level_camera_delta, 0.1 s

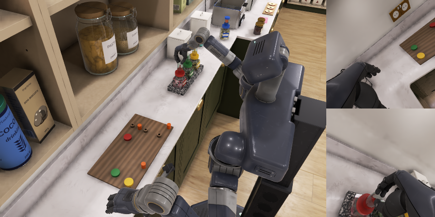R 101 842 1309, -3 100 2, -71 -4 70, 10, tips 15 36 122, 23 60 125, 6 62 124, -10 41 66, -22 39 60. L -99 788 382, 0 100 0, 90 0 -44, 96, tips 15 12 123, 21 -106 124, 4 -106 125, -13 -107 122, -28 -104 102. Base. Camera 1047, 0 68 73, 100 0 0

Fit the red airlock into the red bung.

R501525501497500497525t499482504i502509502m501506503r500500500l500500500 L499499503500500500500 B500500500
